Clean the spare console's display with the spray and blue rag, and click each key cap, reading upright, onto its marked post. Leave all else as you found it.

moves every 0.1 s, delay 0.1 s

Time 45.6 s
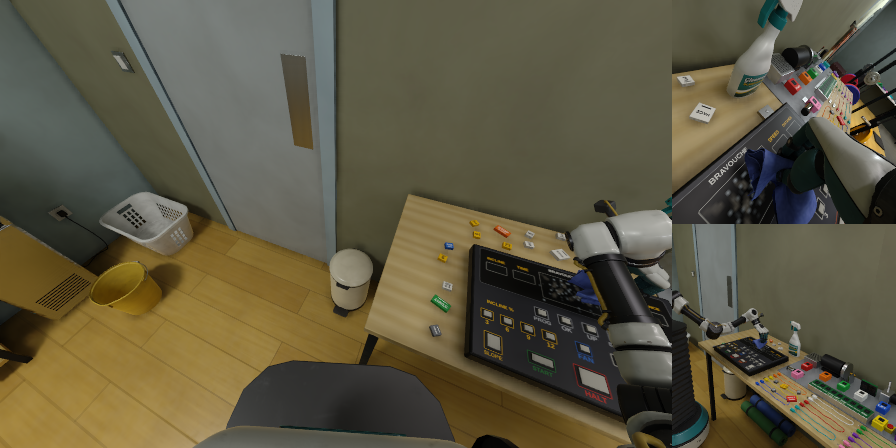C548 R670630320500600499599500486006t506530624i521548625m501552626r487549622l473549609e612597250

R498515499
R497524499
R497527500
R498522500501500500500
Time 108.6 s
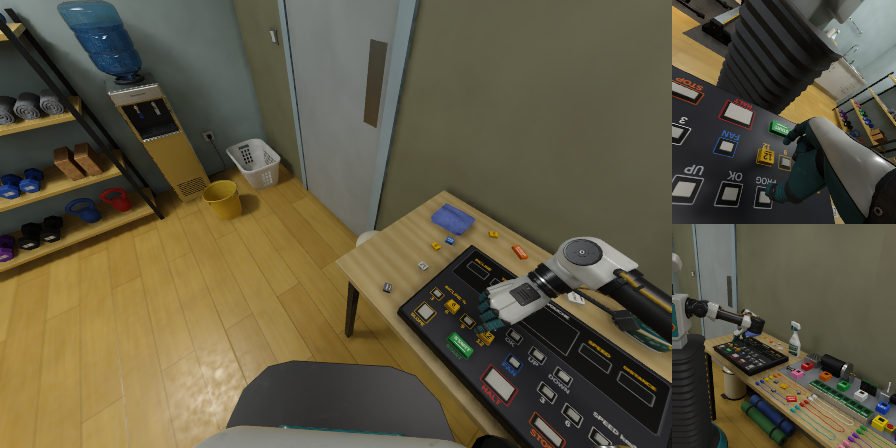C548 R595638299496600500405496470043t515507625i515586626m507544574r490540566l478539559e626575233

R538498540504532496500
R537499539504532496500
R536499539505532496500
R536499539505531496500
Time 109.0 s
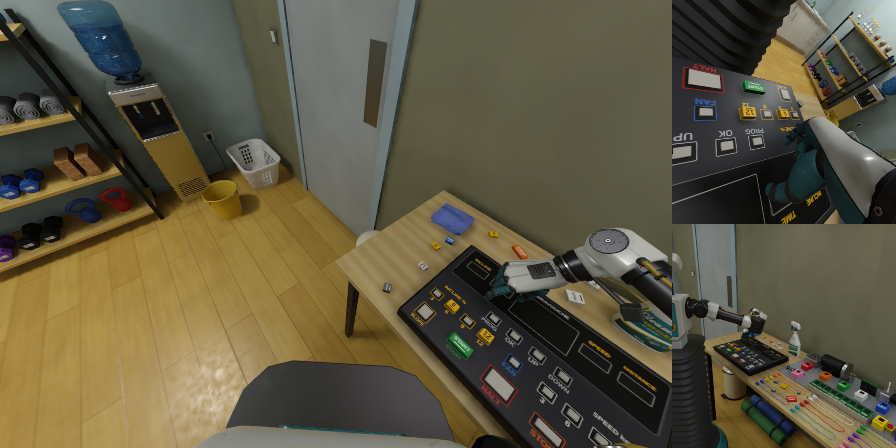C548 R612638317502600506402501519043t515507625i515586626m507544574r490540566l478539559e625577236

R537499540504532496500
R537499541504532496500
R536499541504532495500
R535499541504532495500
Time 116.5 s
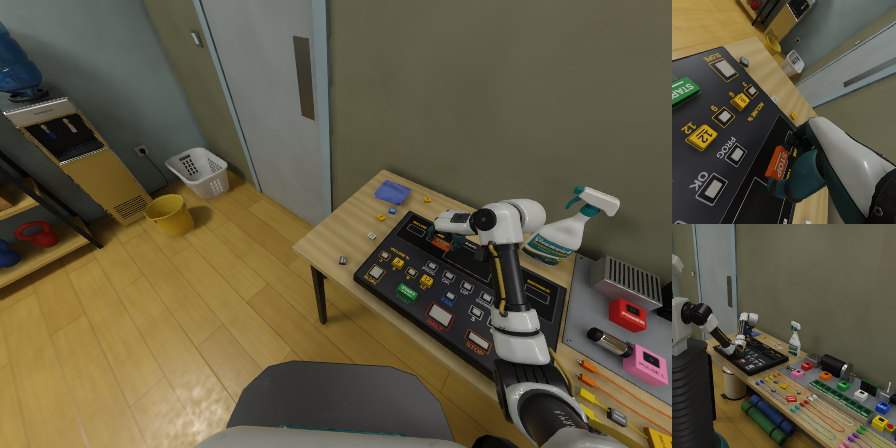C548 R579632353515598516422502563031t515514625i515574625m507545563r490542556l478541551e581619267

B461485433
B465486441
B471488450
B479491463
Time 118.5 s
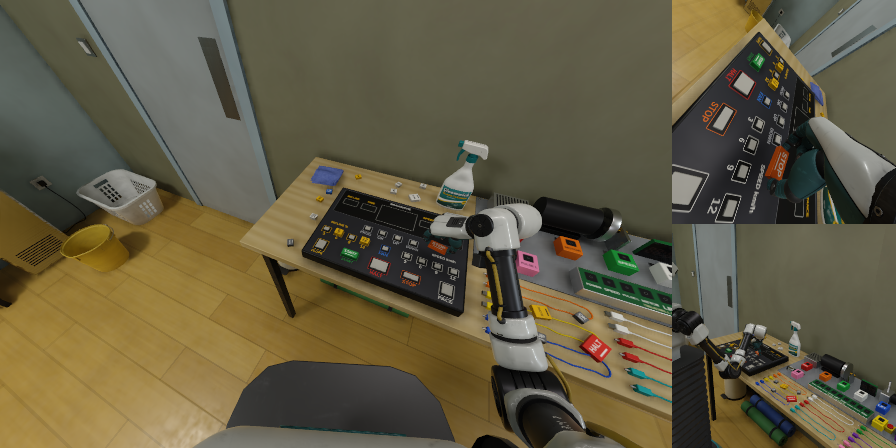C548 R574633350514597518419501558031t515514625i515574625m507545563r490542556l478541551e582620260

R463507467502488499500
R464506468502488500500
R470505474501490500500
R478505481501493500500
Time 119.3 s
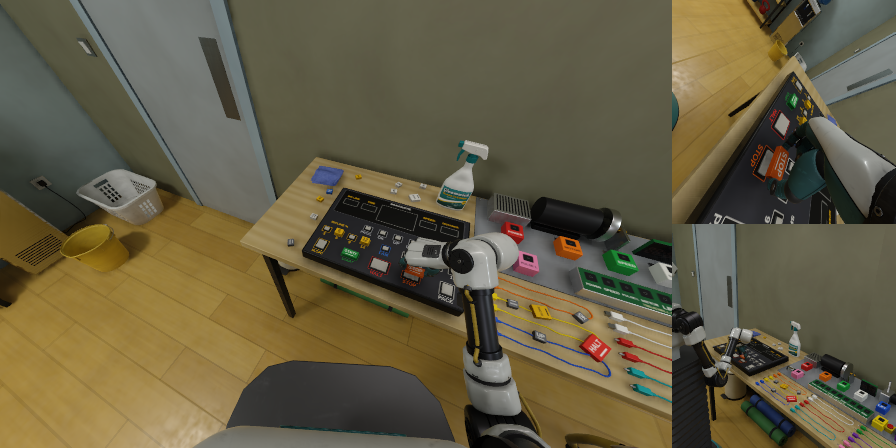C548 R556638333511597524409500541031t515514624i515574626m507545563r490543556l478542551e570629247

hold
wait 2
R497506499500499501500
R496513499
R497514499500499501500
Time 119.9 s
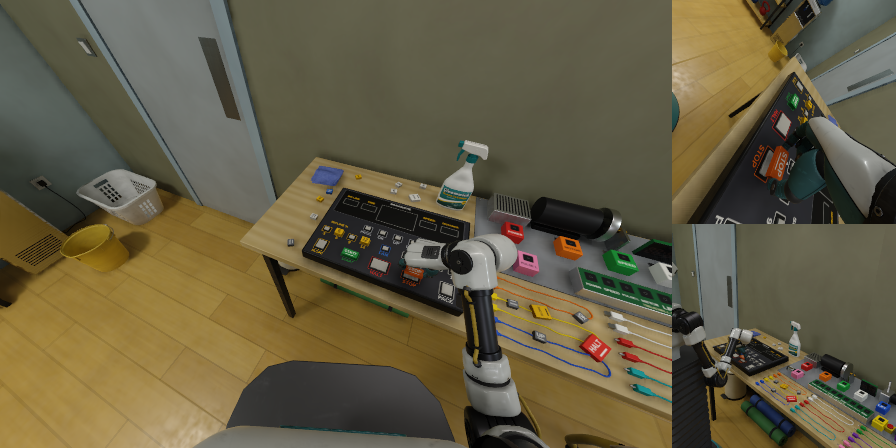C548 R556640333510597523408499540031t515514624i515574626m507545563r490543556l478542551e569629247

R498508500
R499505500
R499504500
hold
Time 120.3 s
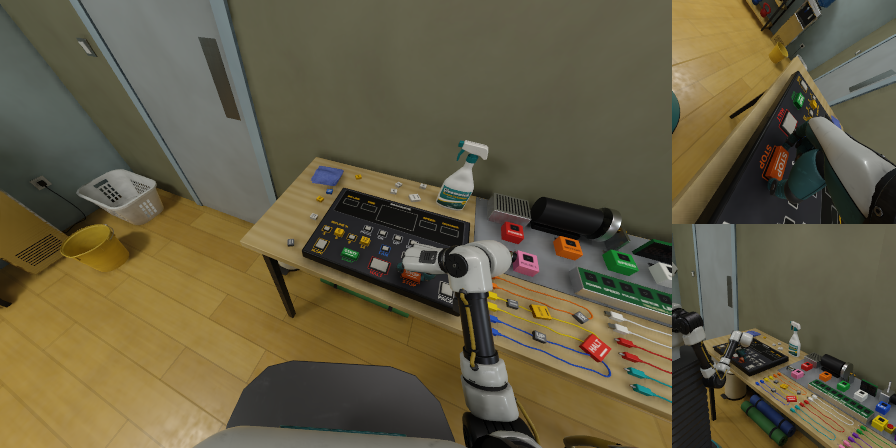C548 R555644333509597524408499540031t515514624i515574626m507545563r490543556l478542551e568630245

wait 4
Rt501506500i501493499
R499498500t501500500i500499500
R499497500t500498500i500502500
R499496500t500496500i500504500
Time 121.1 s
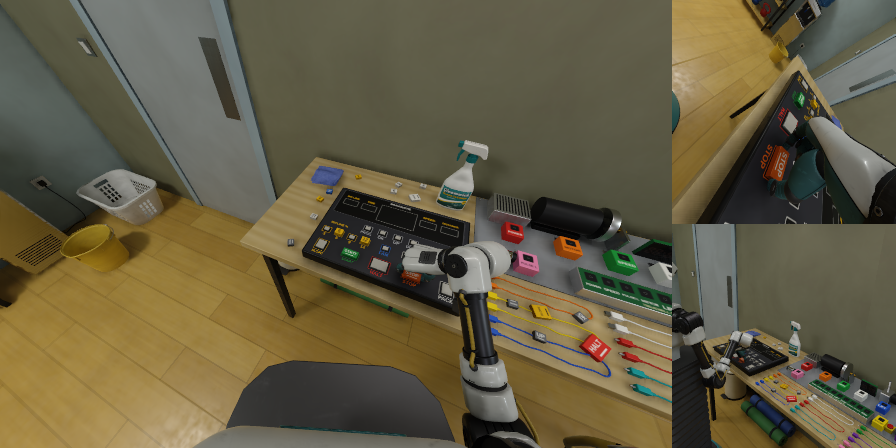C548 R555644333509597524408499540032t515513624i515575626m507545563r490543556l478542551e568630244

R499490500t500492500i500512500m500499503r500499502l500499501
R498485500t500494500i500510500m500499507r500498504l501498505
R494485503496500503500t500499500i500506500m500498507r500499503l500499503
R488489508492500507500m499500506r500499506l501498505
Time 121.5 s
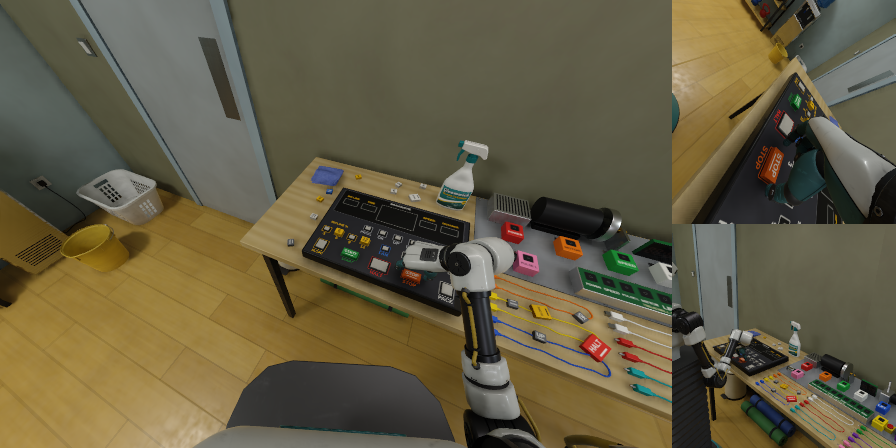C548 R555640333509597523408499540044t515506624i515585626m507544568r490541559l478541554e569629245

R481493514487499511500m499500505l501499504
R478496517484499513500t500501500r500499505
R483503512488499510500m500500502r500500502l500500502
R492511505r500500502
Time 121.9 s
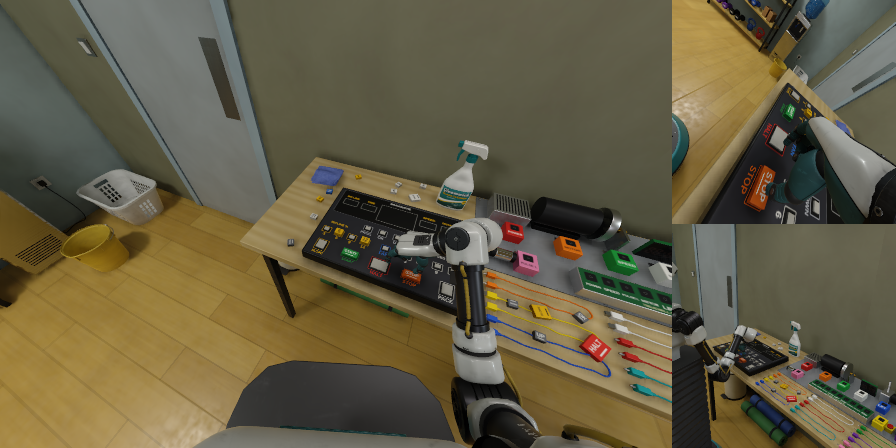C548 R547639338493600504409492540042t515508624i515586626m506543574r490540565l479539559e566627259

R498516499
R500516498
R499518498
hold
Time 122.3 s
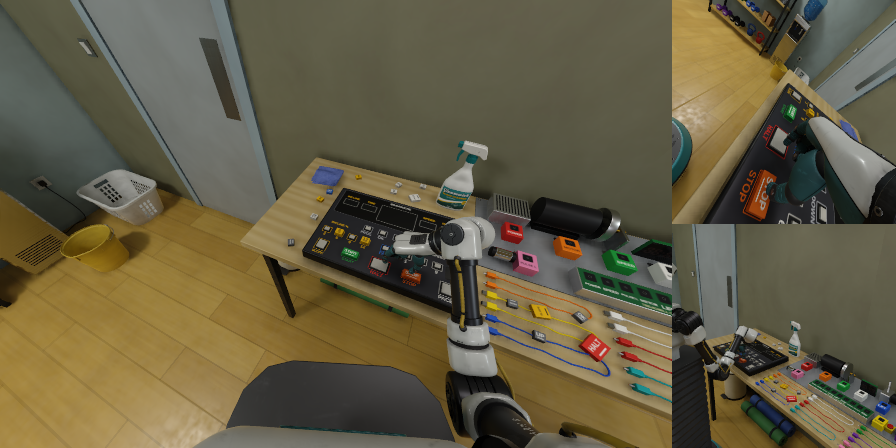C548 R547641339493600504408492539041t514508624i515586626m506543574r490540566l478539559e565627260

hold
Rt502500501
hold
R500513499t501506501i501490500
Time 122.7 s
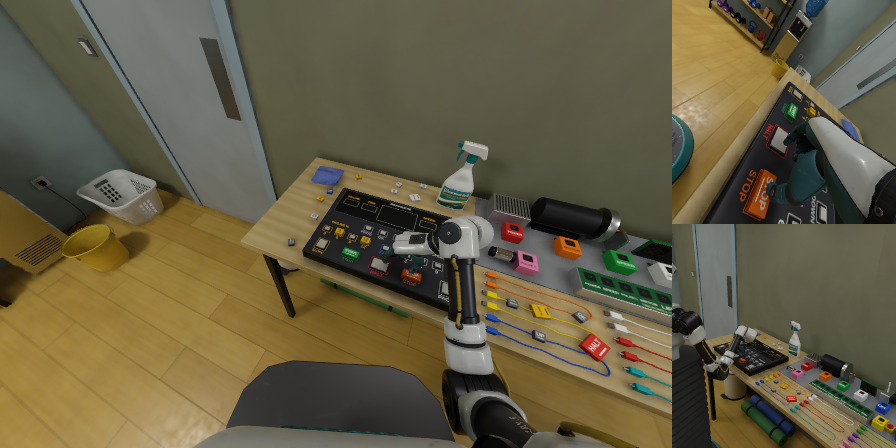C548 R547641339495600503408494540041t515508624i515586626m506543574r490540566l478539559e564627261

R500510499
R499502499i500491500
R498492499
R503482499500499503500
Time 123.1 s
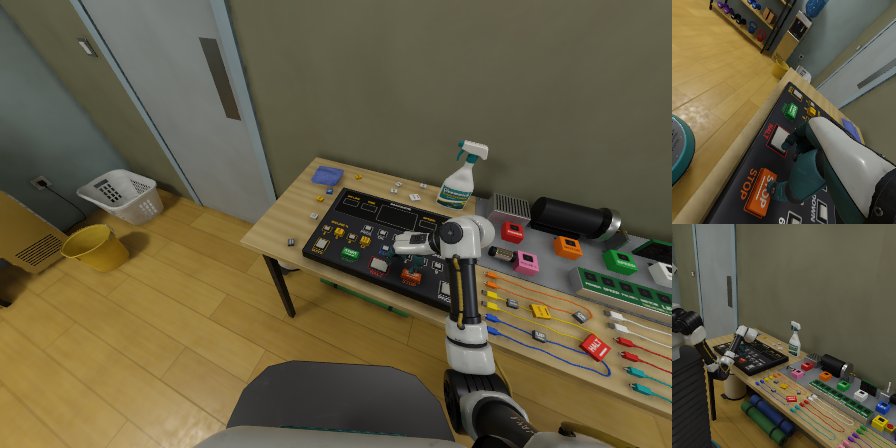C548 R547641339494600502408494540033t515511624i515576626m506543574r490540566l478539559e564627260

R513474499498498502500t500503500
R529476496494496501500t500503500
R546482494490495500500t500503500
R558487492488496501500t500501500i500498500
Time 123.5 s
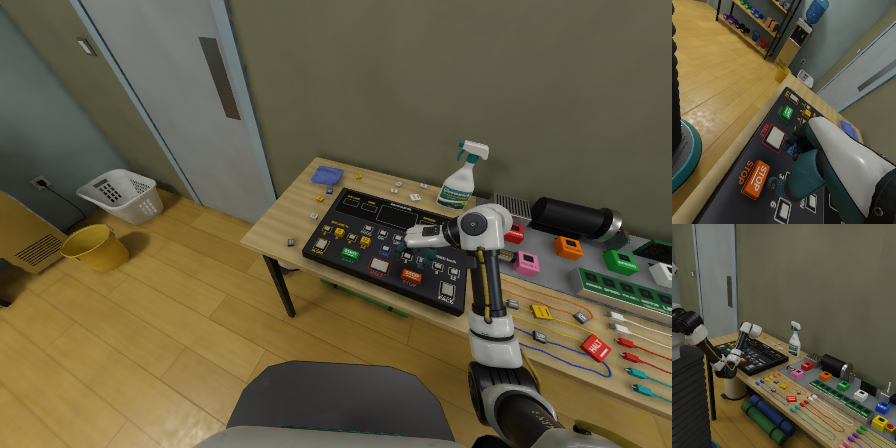C548 R555633337492600497407494536028t515516625i515575626m506543574r490540566l478539559e574623262

R563489490489498503500t500503500i500500499
R562490487490501504500
R562490485491504505500t500502500i500501500
R561491484493507506500
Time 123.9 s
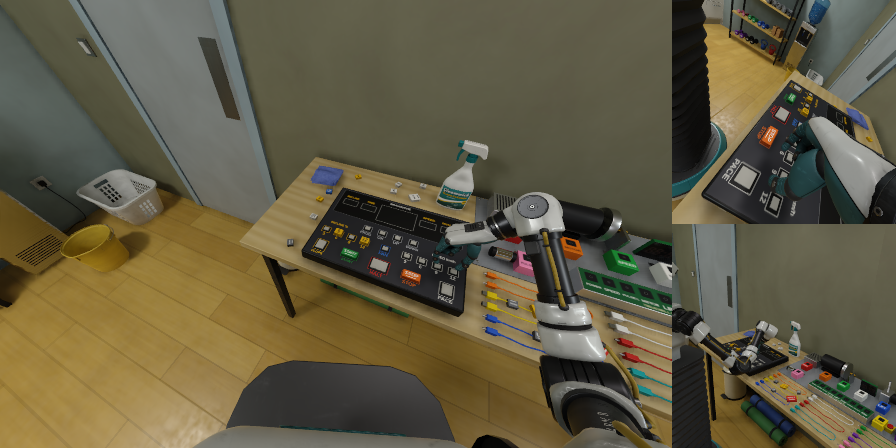C548 R579629332489598482407496536026t515518625i515575625m506543574r490540566l478539559e598609261

R561493484495510506500
R561495483497514506500
R562497483499516504500
R562500484501518502500
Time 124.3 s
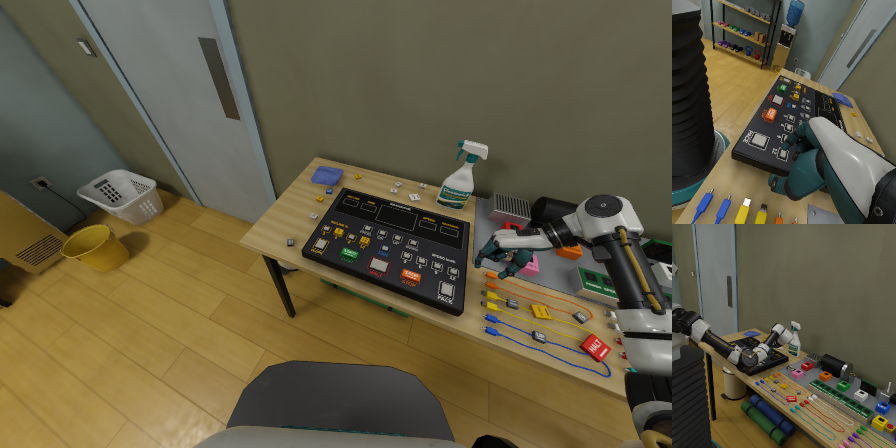C548 R603627326477595478414491550026t515519625i515575626m506543574r490540566l478539559e614594253

R561502484502519500500
R561504484503519497500
R560505484503519494500
R559506484503518492500
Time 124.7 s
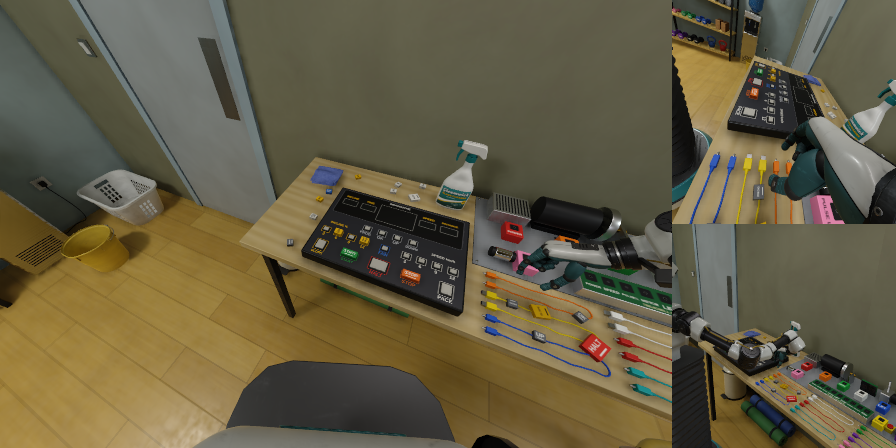C548 R628628321473596488429489570026t515519625i515575626m506543574r490540566l478539559e623579243

R558506483503517490500
R557507482503516488500
R556509481503515486500
R552516481502513486500
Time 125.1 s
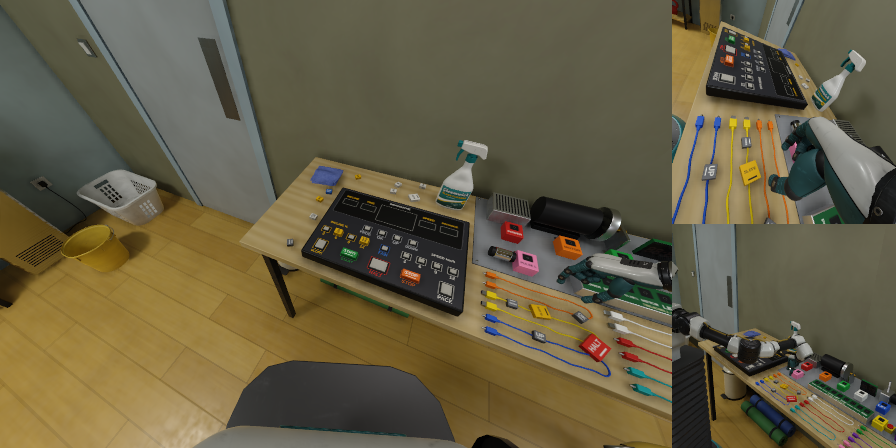C548 R655632314487599498449496586026t515519625i515575626m506543574r490540566l478539559e627566236

R543528483502511488500
R529536488501507491500
R513536494
R501527499
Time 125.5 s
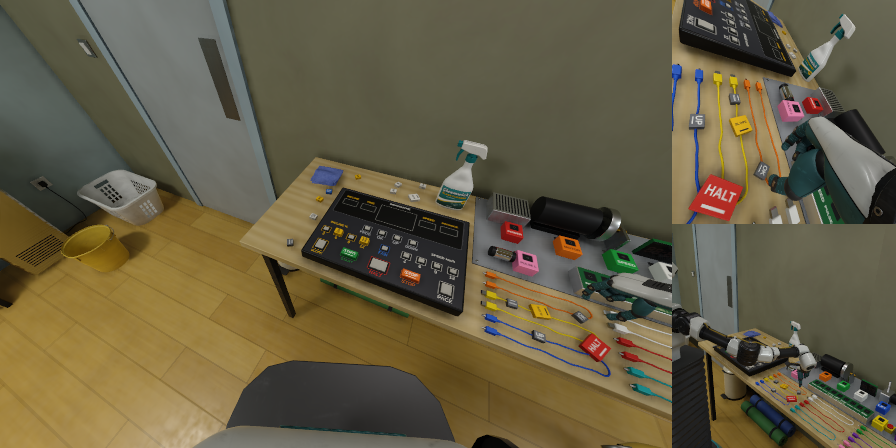C548 R669643309499600500458499591026t515519625i515575626m506543574r490540566l478539559e626571237

R496516501
R495506500
R496501499
hold
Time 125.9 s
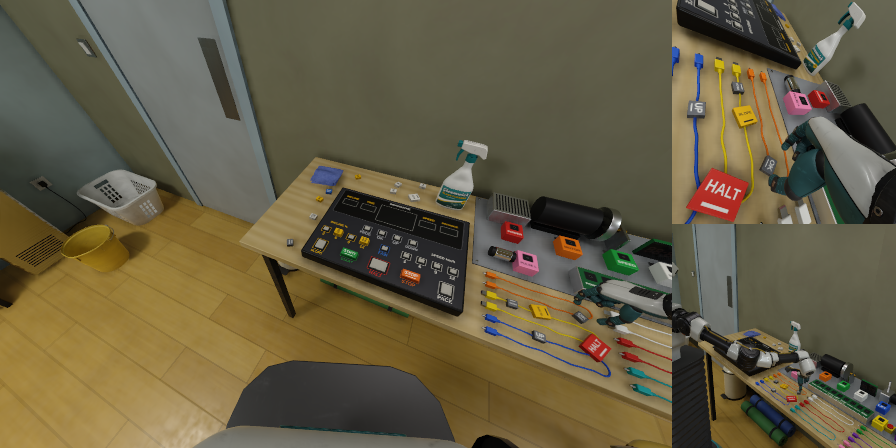C548 R669650309500600500458500591026t515519625i515575626m506543574r490540566l478539559e623579239

hold
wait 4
R497497499
hold
hold
